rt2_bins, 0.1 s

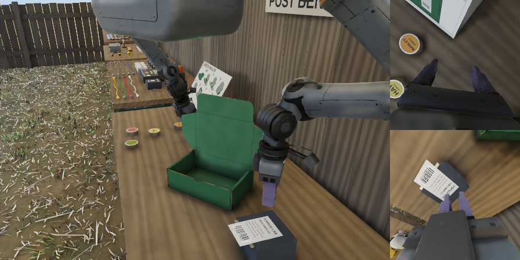R 181 -159 143, 0 -1 -100, 87 50 -1, 22. L 432 481 76, 39 6 -92, 9 -100 -2, 80. Base. Camera -356 -536 611, 57 72 -40, 78 -63 -2

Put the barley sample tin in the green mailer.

0 128 128 128 128 128 128 196 131 143 128 128 126 131 39 128 128 128
